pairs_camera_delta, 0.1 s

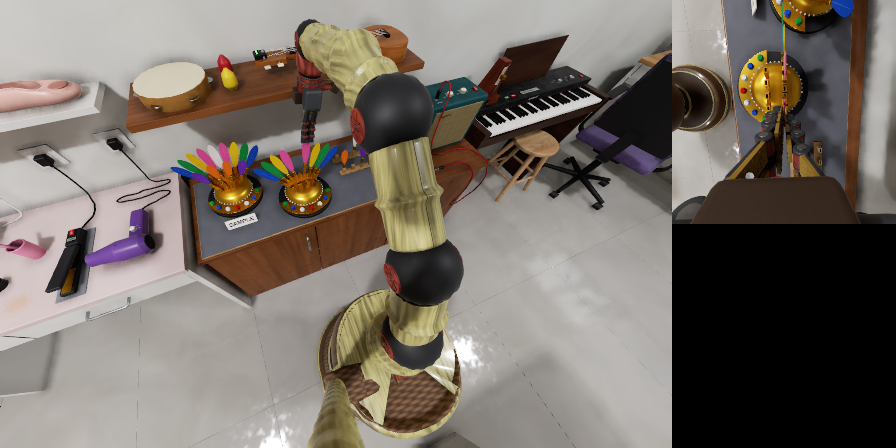R -103 -307 789, -16 54 83, -38 -81 45, 2. Base. Camera 809, 0 -51 -86

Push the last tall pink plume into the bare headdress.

position x=-1 y=+3 z=+4 grip=-2 | base forward=+0 left=+0 turn_left=+0.0
